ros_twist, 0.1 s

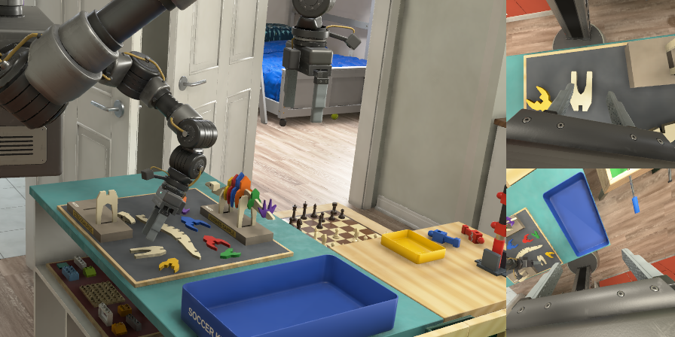R 567 -263 1263, 0 0 -100, 0 -100 0, 110. L 410 210 817, -48 -13 -87, 10 98 -20, 60. Camera -67 -1503 1577, 38 87 -30, 92 -37 9

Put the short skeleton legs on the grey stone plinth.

right_twist: {linear: {x: 0.000, y: -0.001, z: 0.000}, angular: {x: 0.00, y: 0.00, z: 0.00}}
right_gripper: {position: 0.110}
left_twist: {linear: {x: 0.007, y: -0.057, z: -0.013}, angular: {x: 0.60, y: 0.75, z: 0.40}}
left_gripper: {position: 0.060}
